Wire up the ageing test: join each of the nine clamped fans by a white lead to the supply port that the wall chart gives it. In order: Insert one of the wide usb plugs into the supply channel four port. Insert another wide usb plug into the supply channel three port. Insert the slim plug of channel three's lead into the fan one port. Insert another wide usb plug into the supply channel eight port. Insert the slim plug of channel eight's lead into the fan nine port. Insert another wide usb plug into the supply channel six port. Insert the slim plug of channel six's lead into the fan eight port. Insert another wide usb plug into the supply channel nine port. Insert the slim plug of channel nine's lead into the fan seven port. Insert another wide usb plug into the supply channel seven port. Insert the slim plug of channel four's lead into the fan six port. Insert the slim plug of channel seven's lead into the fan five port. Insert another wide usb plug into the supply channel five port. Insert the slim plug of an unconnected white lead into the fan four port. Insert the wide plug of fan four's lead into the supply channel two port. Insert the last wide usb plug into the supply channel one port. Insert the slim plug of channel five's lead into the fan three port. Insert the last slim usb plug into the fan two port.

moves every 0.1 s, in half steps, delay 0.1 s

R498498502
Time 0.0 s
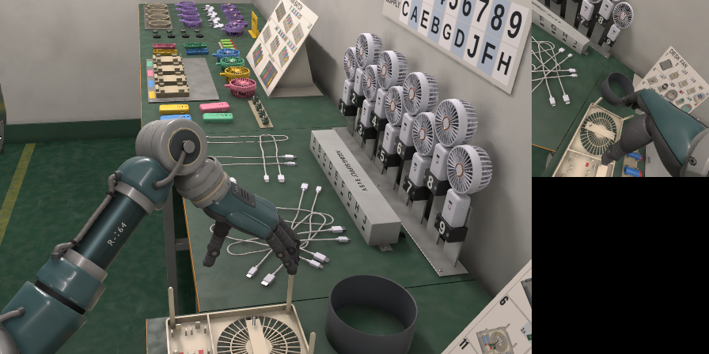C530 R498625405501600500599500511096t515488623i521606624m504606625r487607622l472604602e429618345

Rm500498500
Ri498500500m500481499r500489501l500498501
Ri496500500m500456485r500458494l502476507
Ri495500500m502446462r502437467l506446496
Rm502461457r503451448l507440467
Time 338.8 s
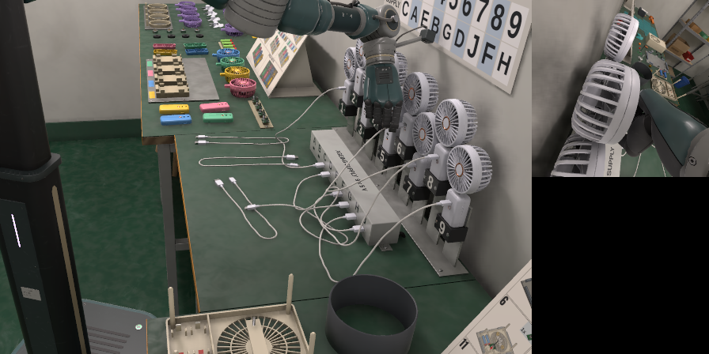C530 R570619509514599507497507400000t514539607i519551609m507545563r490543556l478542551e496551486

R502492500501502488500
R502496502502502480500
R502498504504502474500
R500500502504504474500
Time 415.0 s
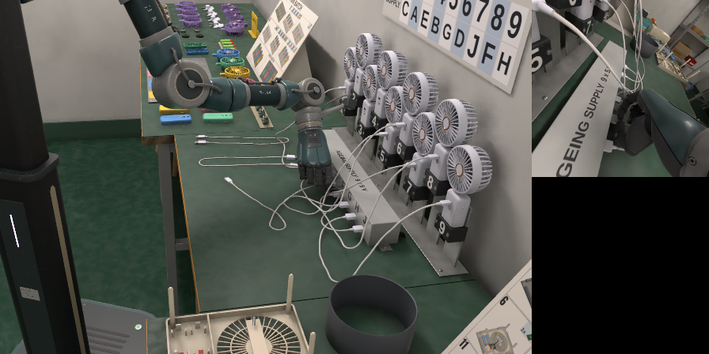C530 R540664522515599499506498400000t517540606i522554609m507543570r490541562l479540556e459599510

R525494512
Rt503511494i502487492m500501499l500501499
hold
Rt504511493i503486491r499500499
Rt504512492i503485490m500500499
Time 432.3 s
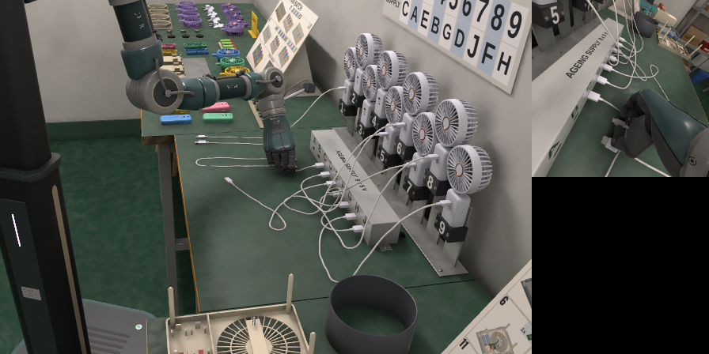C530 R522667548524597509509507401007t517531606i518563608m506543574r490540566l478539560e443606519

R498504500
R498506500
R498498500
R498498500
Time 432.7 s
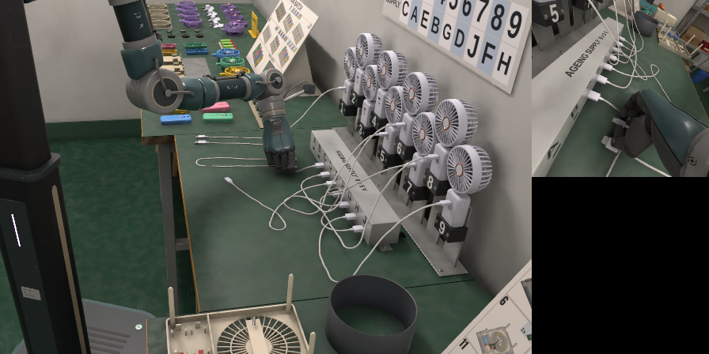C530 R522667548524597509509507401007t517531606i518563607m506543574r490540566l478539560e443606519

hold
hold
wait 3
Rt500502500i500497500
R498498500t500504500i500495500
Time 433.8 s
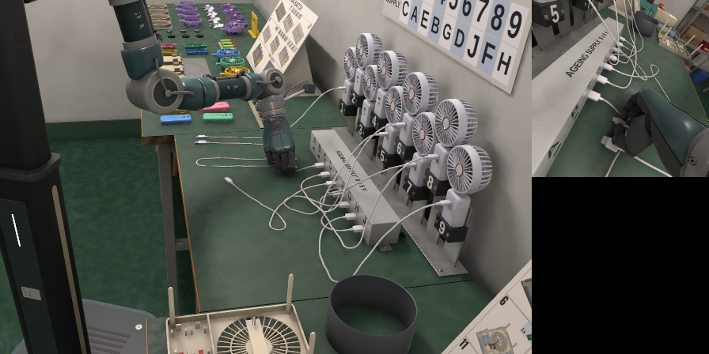C530 R522667548524597509509507401001t517535607i518559608m506543574r490540566l478539560e443606519

R498500500t501502498i501496498m500500499r500500499l500500499
Rt501504498i501495497m500500497r500500497l501500497
R498498500m500500497
R498492500t500504498m500500497r500500497l501500497
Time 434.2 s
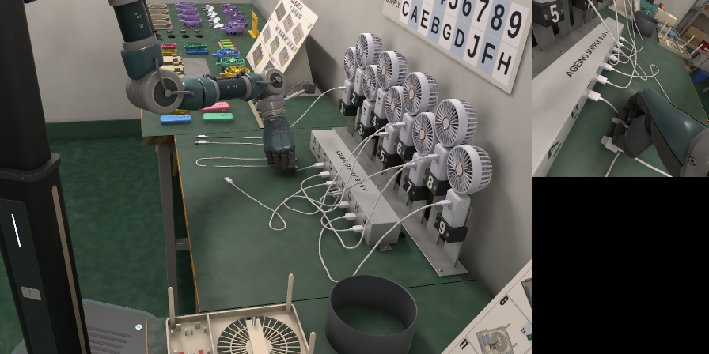C530 R522667548524597509509507401001t518534606i519557608m506543573r490540565l479539559e443606519

R498484500t500505497i501494497m500500497r500500497
R498478498t500506497m500500497r500500497l500500498
R498478498i501493497m500500497r500500497l500501498
R498486500t501508496i502492496m500500497l500501498
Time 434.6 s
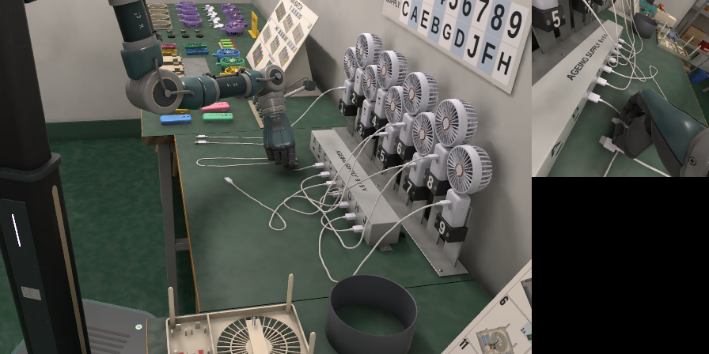C530 R522664549524597509509507401001t518534606i518557608m506543569r490540561l479539555e442606518

R498494498m500500497r500501498l500501498
hold
Rt501509496i501491495m500501498r500501498l500501498
R498498500
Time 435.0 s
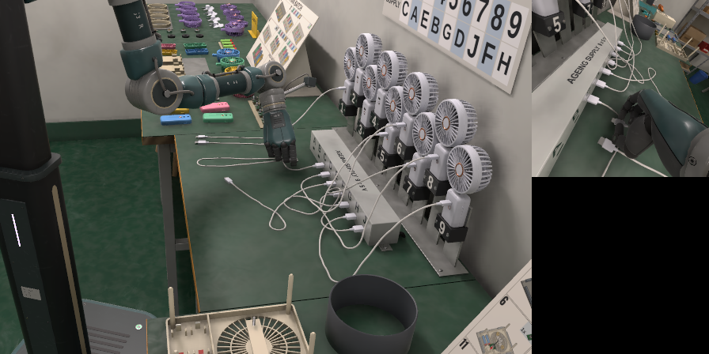C530 R522663548524597509509507401001t518534606i520557608m506543565r490541559l479540553e442606518

R496498498
R489498491498504500500m500501499r499501499l500501499
R481500482496510500500
R472500474494514499500
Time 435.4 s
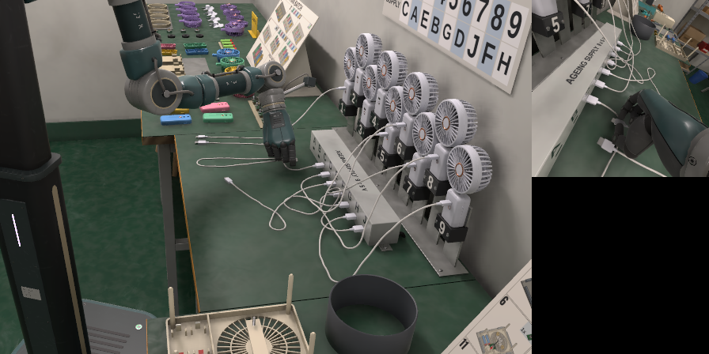C530 R521662548524597508508507401002t518534607i519557609m506545564r490541557l478541551e442606518

R463500465492518499500m500500499r500501499
R459502460492520499500
R465506465494518499500
R474512476496510500500
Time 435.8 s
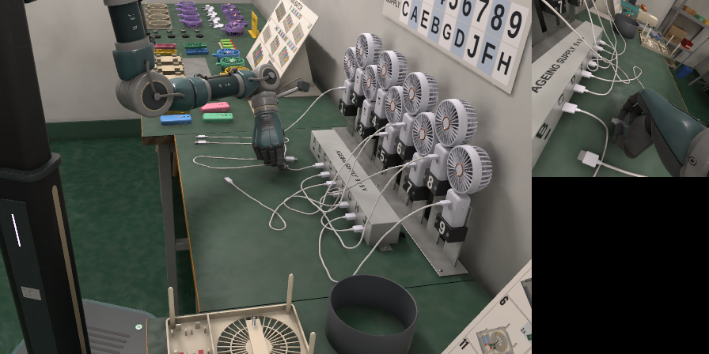C530 R514663541525597501495502400002t518534607i519557609m506545563r490542556l478542551e437607517

R485516485
R493516493
R496512498
R498508500
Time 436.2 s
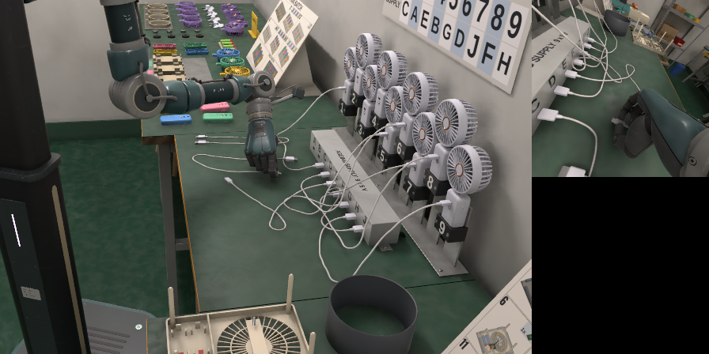C530 R511666537525597498491500400002t518534607i519557609m506545562r490543556l478542551e434607516

R498506500t501507497i501494496
Rt500502499i500498499
Rt500499500i500501500
Rt500498500
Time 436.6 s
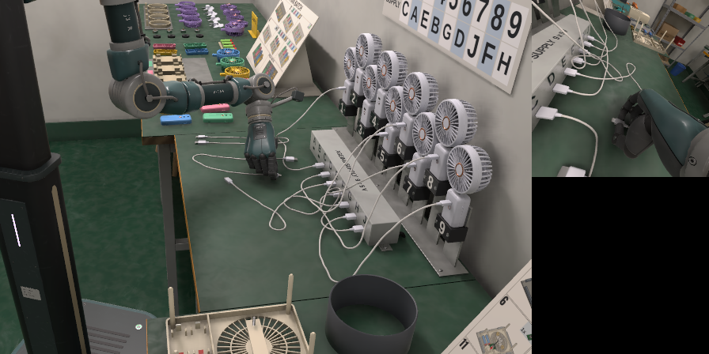C530 R511667537525597498491500400002t518534606i519557609m506545562r490543556l478542551e434607516

Rt500497500i500502500
Rt500497501i500503500
Rt500496501i499506500m500499502r500499501l500499501
Rt500499500m500499506r500497503
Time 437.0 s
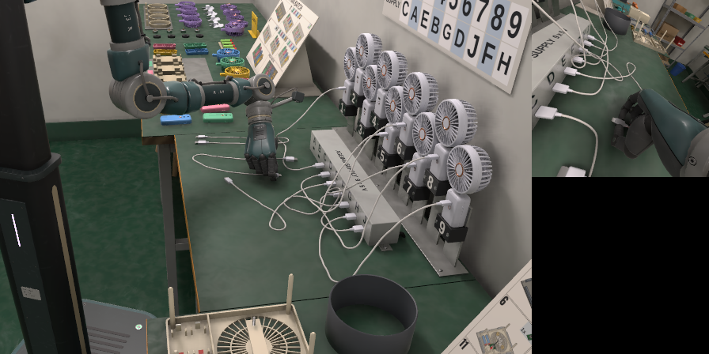C530 R511667537525597498491500400005t518532606i519559609m506545562r490543556l478542551e434607516

Rr500498506l501498505
Ri499500499m500500506l500499503
Rm500500506r500500503l501499505
Rr500500502l501499504
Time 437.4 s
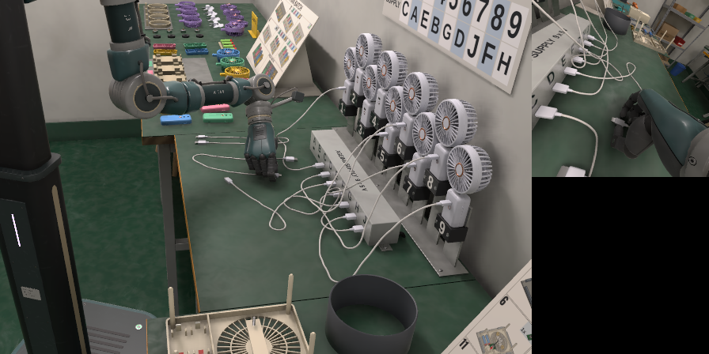C530 R511667537525597498491500400008t518531606i518564608m506544569r490540561l478540555e434607516

Rr500500502l501499504
R490498499m500500501r500500502l500500502
R484498501m500500501r500500502l500500501
R482498500r500500502e495500494
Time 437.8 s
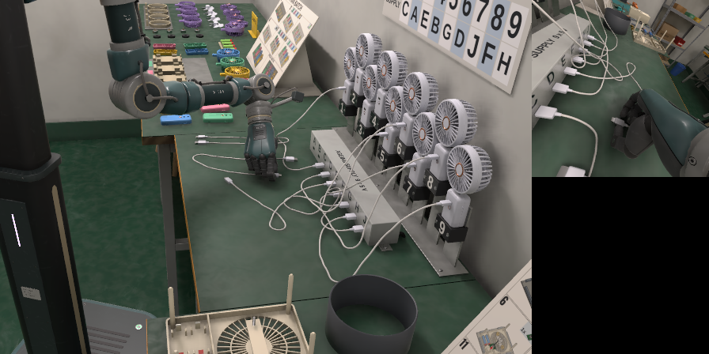C530 R511667537525597498491500400008t518531606i518563608m506544573r490540564l479539559e434607516

R486498501e499500494
hold
hold
hold
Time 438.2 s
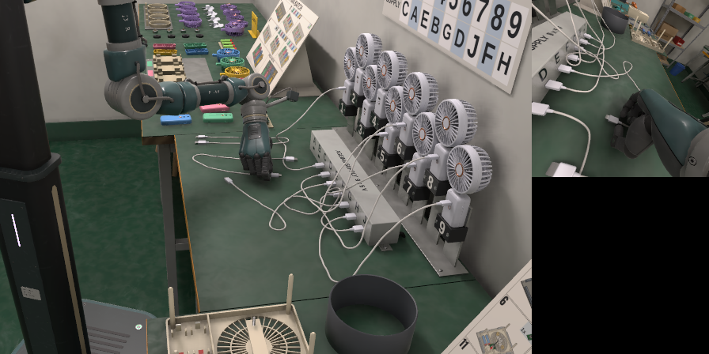C530 R508667537525597498491500400008t518531606i518563608m506544574r490540566l479539559e432607515

R496498500500496500500t500502499i500498499
R496498498500490500500t500505498i501496498m500500498r500501498l500500499
R496502498t500502500i500499500m499500500r500501500l501500500
R496504498t500499501m500500501r500500501l500500501
Rl500500501
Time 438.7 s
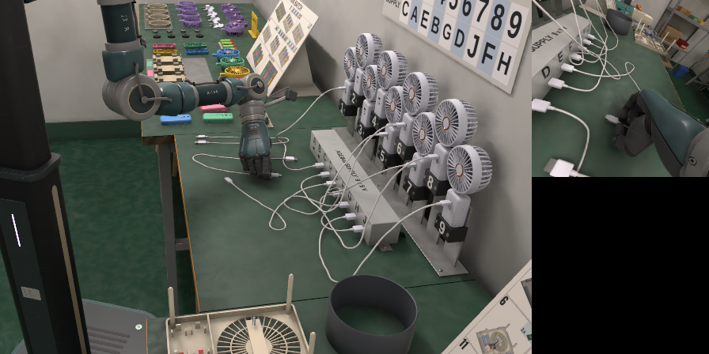C530 R507667537525597499495500400003t518534605i518561607m506544573r490541565l479539559e431607513

hold
hold
R498502500
R498504500
hold
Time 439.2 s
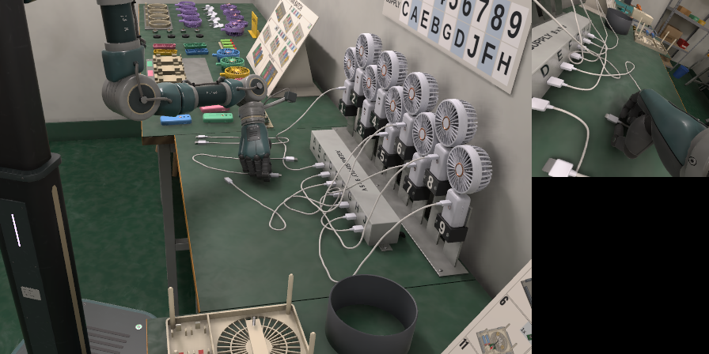C530 R507668537525597499495500400006t518532606i518562607m507544574r490540566l479539560e431607513

hold
Rt500504501i501495501
hold
Ri501495500
Rt499502500i500495500
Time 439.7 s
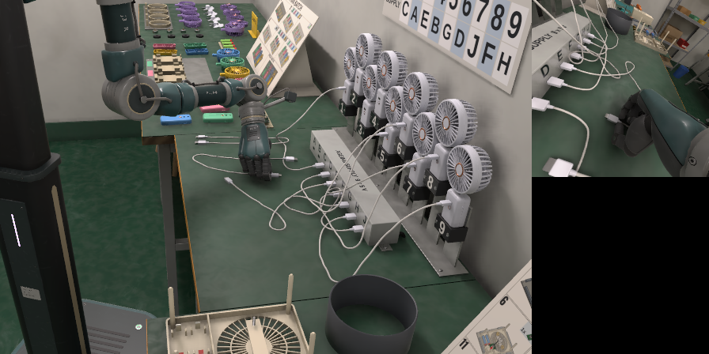C530 R507668537525597499495500400001t518535606i519558608m507544574r490540566l479539560e431607514

Ri500495500
Rt500502498i500496497r500500499l500500499
Rt502511493i503488492m500500497r500500497l500500498
R498504500t503520487i505482486l501500497
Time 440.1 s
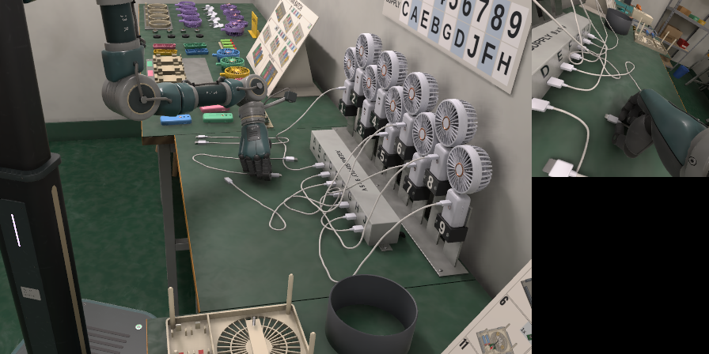C530 R507668537525597499495500400000t518535606i519555608m507544574r490540566l479539559e431607514

R498496500t503521487i505481487m500500497r500500497
R498488500t502519489i504483489m500500497r500500497l501501497
R498482500t502516491i503485491m500500497r500500497
R498478500t501512493i502488492m500500497r500500497l500500498
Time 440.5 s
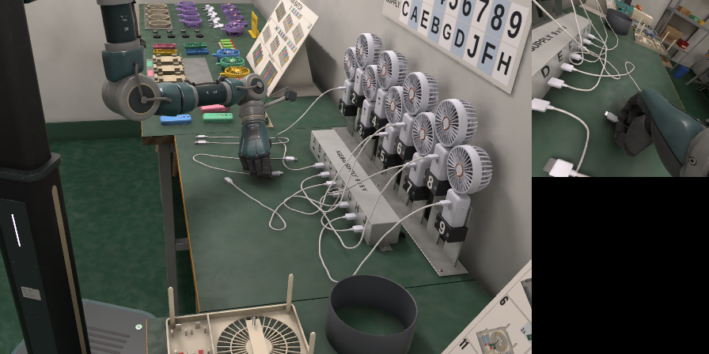C530 R507667537525597499495500400000t518538606i519552607m507544570r490540562l479540556e431607513

R498476500t501511494i502489493m500500497r500500497l500500498
R498474500m500500497l500500498
R498480498m500500497r500501497l500501498
R498490500
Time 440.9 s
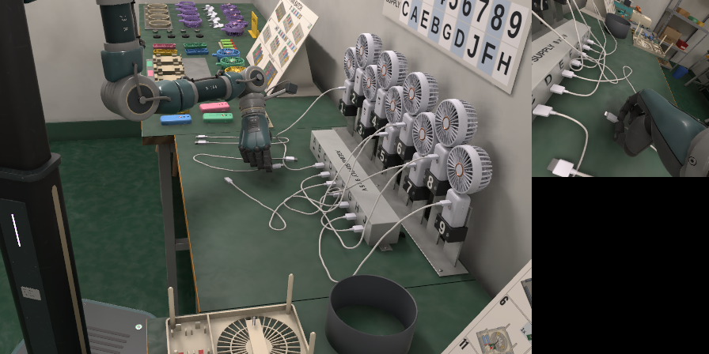C530 R507663537525597499495500400000t518538606i520552608m507544566r490540559l479540553e431607513

R498496500m500501498l500501498
Rm500501498r499501499
hold
R498494500
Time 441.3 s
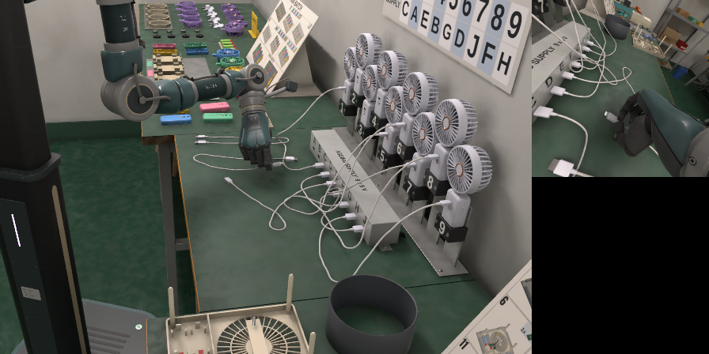C530 R507661537525597499495500400000t518538606i520552608m507545563r490541556l478541551e431607513

R498482500r500502499l500501500
R508464501500496496500
R524446502499492488500e515496483
R542430502500490478500e524494478
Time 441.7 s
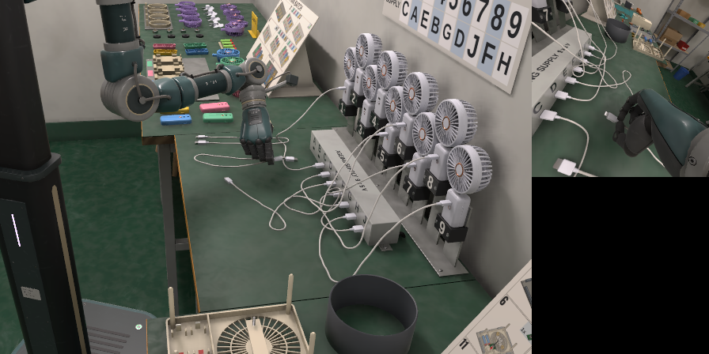C530 R509656537527596499497500400000t518538606i520552608m507545563r490543556l478542551e431607512

R558418503500486472500e530492474
R568416506501484470500e536492479
R574418506502484472500e544490484
R578424509502488476500e551488490
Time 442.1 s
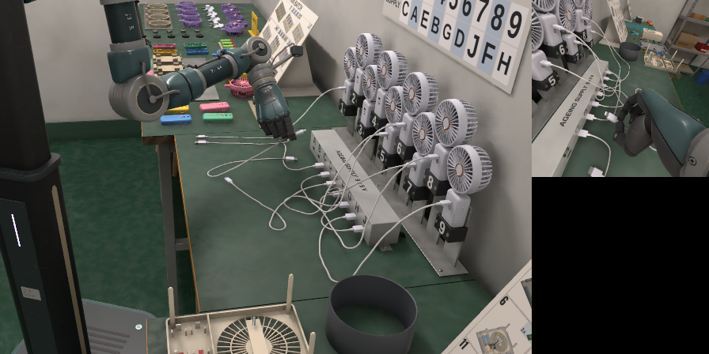C530 R523639538545589503507500400000t518538606i520552608m507545563r490543556l478542551e437606507

R580430509502490482500
R583436511501492488500
R583444511501494494500
R579454513500496504500
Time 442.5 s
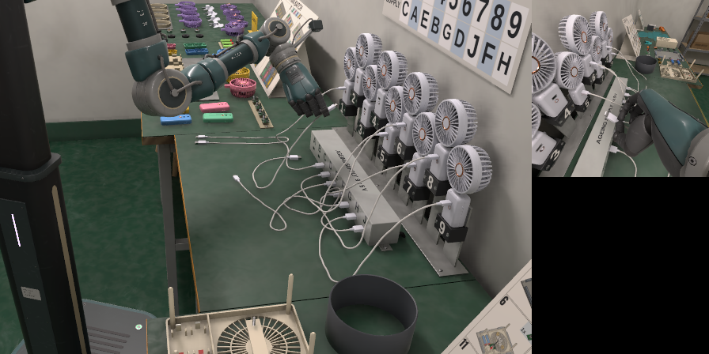C530 R541624541554584508514500401000t518538606i520552608m507545563r490543556l478542551e448603507

R571468510499496516500e582470533
R553486509498498526500e574470530
R526506502495500532500
R504512500496500526500
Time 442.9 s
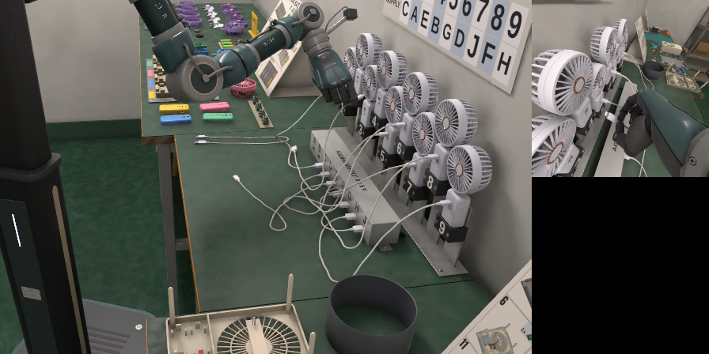C530 R555619543542590507516500401000t518538606i520552608m507545563r490543556l478542551e464597514

R496506500
hold
R496500498500500500500
hold
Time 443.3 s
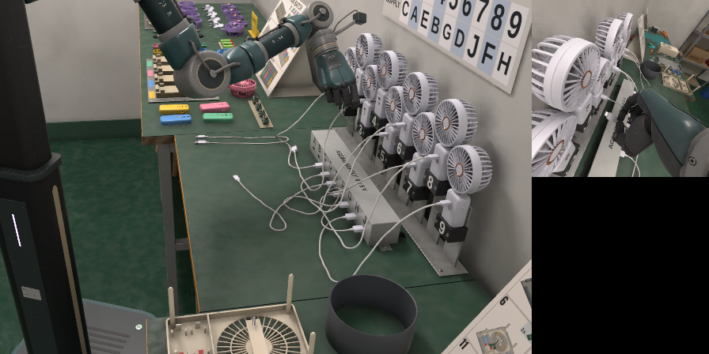C530 R554621543534594506516500401000t518538606i520552608m507545563r490543556l478542551e468596517

R502500498t501509495i501490494
R504500500t501508496i501491495
R510500501502498500500i501492495
R516500501t500507496
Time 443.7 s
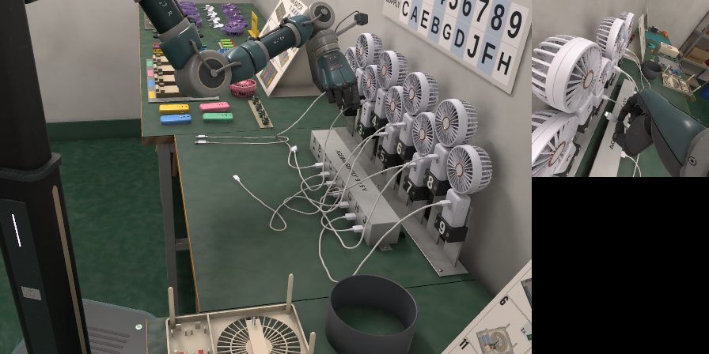C530 R555622543534594506516500401000t518538606i519552608m507545563r490543556l478542551e468596517

R520500500502498500500i502493496
R522500502i501493496
R516500501t501507497
R508500501
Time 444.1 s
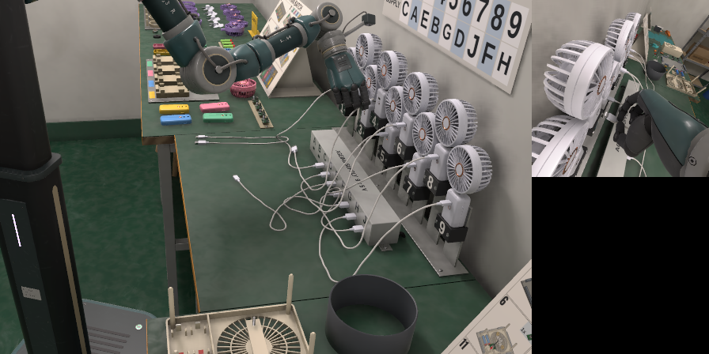C530 R560622544534594507517502402000t517538606i519552608m507545563r490543556l478542551e471594518

R506498501
R504498500
R504498500
R502498500
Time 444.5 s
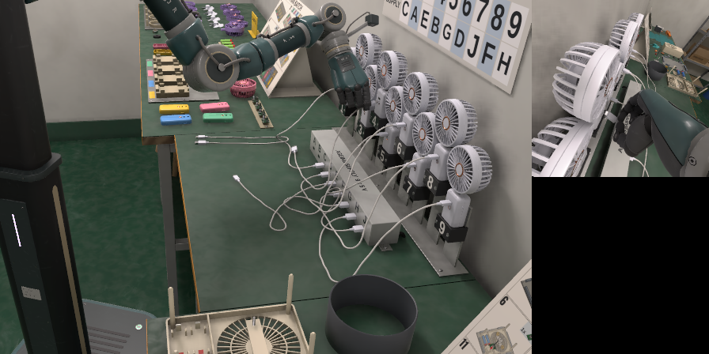C530 R562622544534594507517502402000t517538607i519552608m507545563r490543556l478542551e472593519

R502498500
R502498500
hold
R502496500
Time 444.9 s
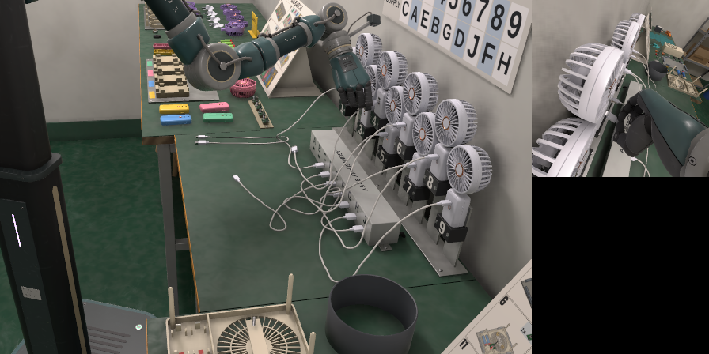C530 R563622544534594507517502402000t517538607i519552608m507545563r490543556l478542551e473593520

Rt502508495i502492495
R502494500t502510494i502491494
R500490500t502508495i502492495
R500488502t502510495i502491494
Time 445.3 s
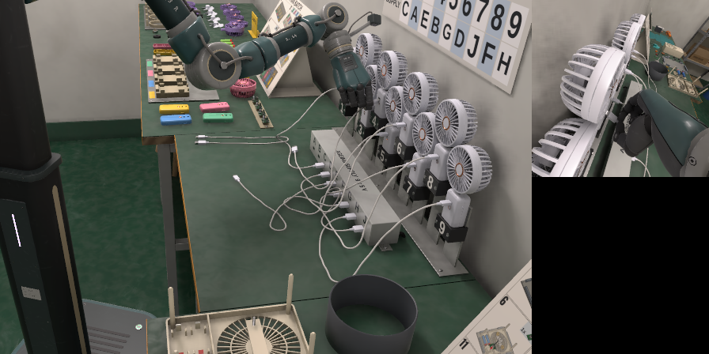C530 R563622545533594507517501402000t517538607i519552608m507545563r490543556l478542551e473592520

R502486500t502511494i502490493
R502488500t502512493i502489492
R504488500t503513492i503487491
R506486501
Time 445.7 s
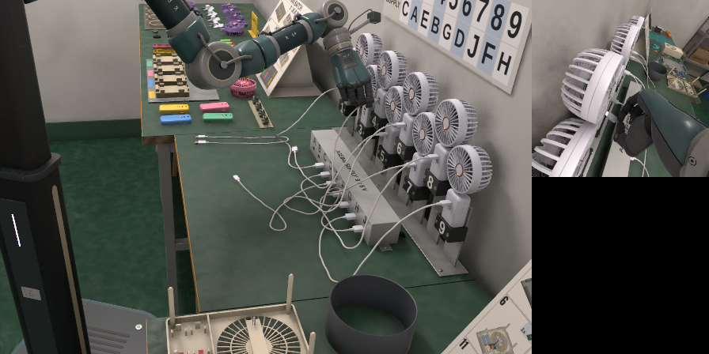C530 R563621545533594507517501402000t516538607i520552609m507545563r490543556l478542551e474592521

R506486501
R504486498
R504486498
R506486499
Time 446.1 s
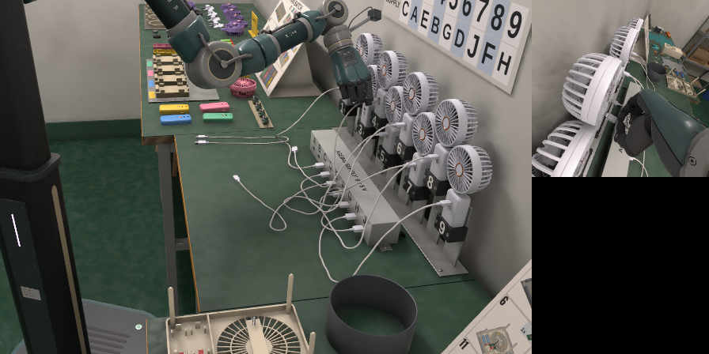C530 R563619545533594507517502401000t516539606i519552609m507545563r490543556l478542551e474592521

R506488499
hold
hold
hold
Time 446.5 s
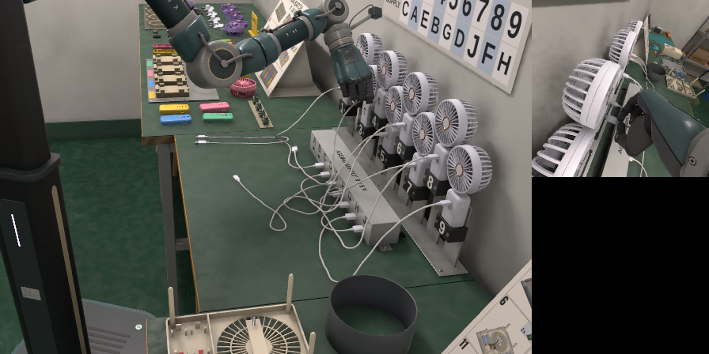C530 R563618544533594507517502401000t515539606i519552609m507545563r490543556l478542551e474592520

R506496502t505519488i504482486r500500501
R508496505t506523483i505478481
R510494505i506478481
R512494505t507524483
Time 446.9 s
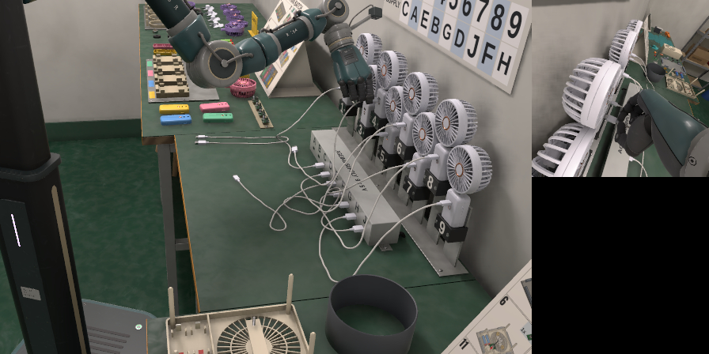C530 R563618544533594507517502401000t515539606i519552609m507545563r490543556l478542551e474592521

R511494507i506477480r500500499
R511496507
R514496505
hold
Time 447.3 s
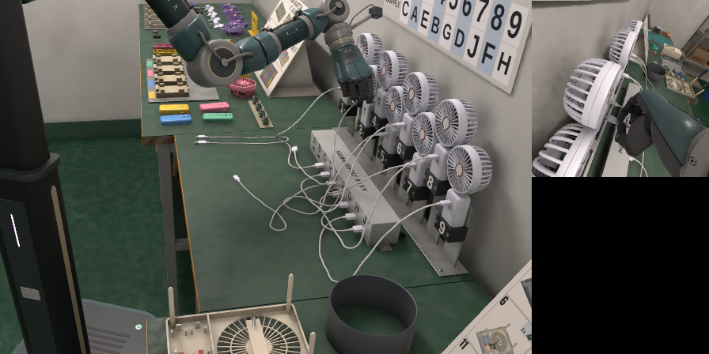C530 R563618544533594507517502401000t514539607i519553609m507545563r490543556l478542551e475591521

hold
R513496507
hold
hold
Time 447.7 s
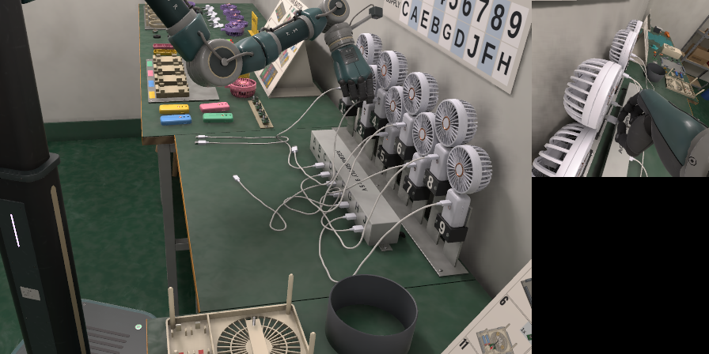C530 R563618545533594507517502401000t514539607i519553609m507545563r490543556l478542551e475591521

hold
hold
hold
R511494507
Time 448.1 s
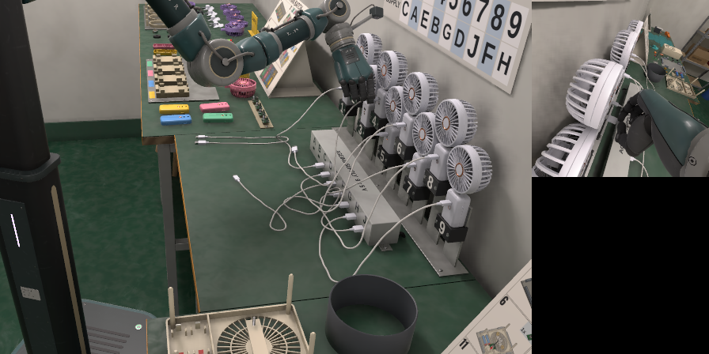C530 R563618545533594507517502401000t514539607i519553609m507545563r490543556l478542551e475591522

R515494507
R517496509
R521496510
R523496510
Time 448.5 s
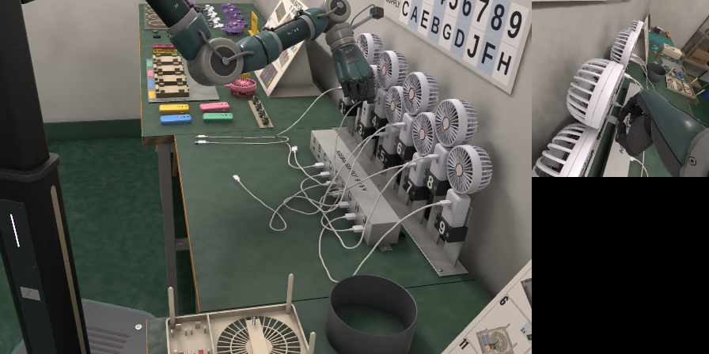C530 R564618545533594507517501401000t514539607i519553609m507545563r490543556l478542551e475591522

hold
R517496509502498498500
R517494509
hold
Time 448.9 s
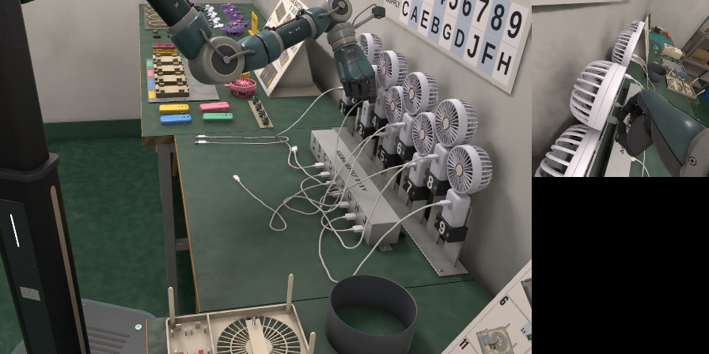C530 R564618545533594507517502401000t514539607i519553609m507545563r490543556l478542551e476590523

R517496511
hold
R517498511
hold
R517498509
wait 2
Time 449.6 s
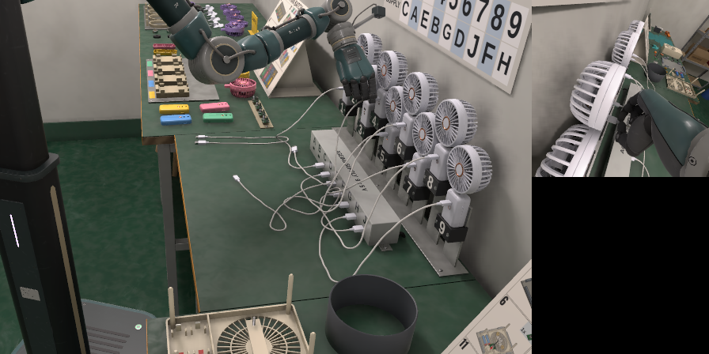C530 R564618545533594507516502401000t514539607i519553609m507545563r490543556l478542551e476590523

R507498507t507521484i505479482m500500501r500500501
R498496506t505510493i502491491m500499505r500498503l501498503e499500490
Rt504496499i500506497m499499510r500499505l501498506
R498496506t503489502i498512499r500498505l501498507
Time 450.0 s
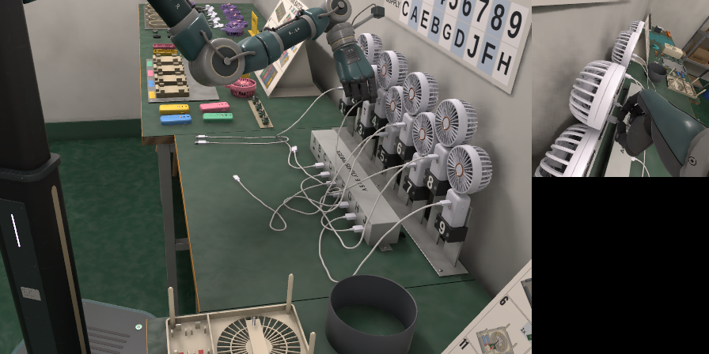C530 R564618545533594508517502401000t515540606i520554608m507544566r490542558l478541553e476591522

Rt502486504i497512500m500500506
R496494500t500492502i497510501r500500502l500499503
R492488497t500498499i499504500r500500502
R484480497500498500500t500501498i500499500r500500502
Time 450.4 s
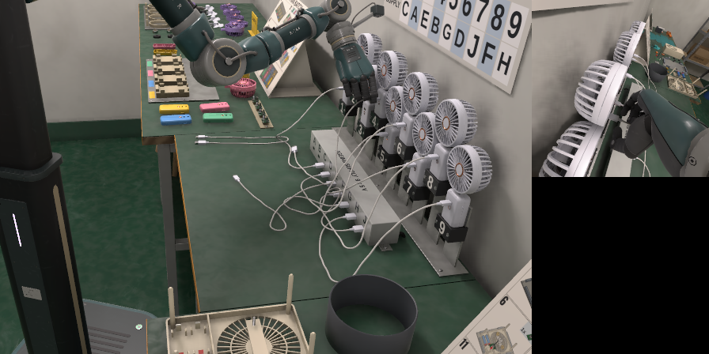C530 R565617546534594508518502402012t517528608i517567608m506543574r490541562l479539559e476591521

R458480498498492500500r500500502
R429488504498484502500i500498500r500500502
R405502510496474502500
R391514513496468502500t500502500i500497500e435532442
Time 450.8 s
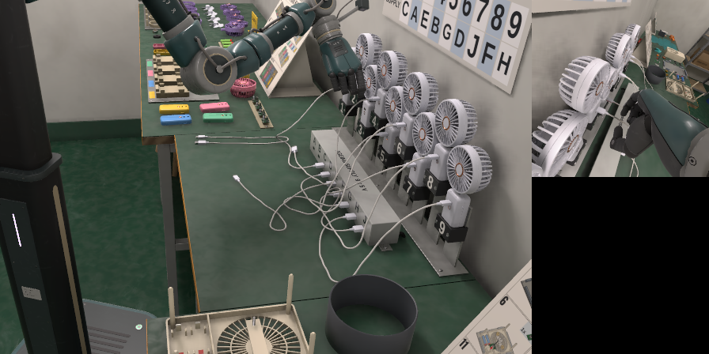C530 R554614547532594510526501403011t518529606i517566608m506543574r490541565l479539559e471594517

R382526514494462503500t500502499i500498499e429528434
R384534518494458503500t501509496i502491496m500500498r500500498l500501498e427520432
R403554526492446503500t500501500i500499500m499500500r500500501l501500500e436508426
R429574532490432503500t500506498i501494498m500500499r500500499l501500499e453492420
